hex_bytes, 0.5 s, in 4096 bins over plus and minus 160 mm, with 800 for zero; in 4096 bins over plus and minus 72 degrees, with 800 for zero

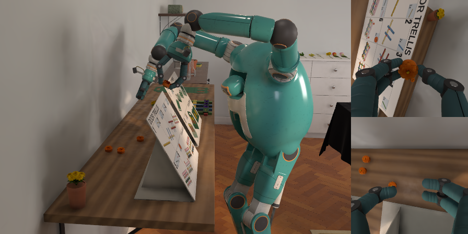R -169 410 1785, -40 90 -20, -5 19 98, 39, tips 0 -29 130, 12 27 130, -12 27 131. L -29 248 1339, -41 89 -20, -88 -44 -17, 22, tips 0 19 145, 12 -20 147, -12 -19 146. Base. Camera 582, 0 27 96, 100 -1 0

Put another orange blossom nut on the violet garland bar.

800800800800800800B18800800800800800800800800800800800800800800800F2A80080080080080080080080080084195D8EB
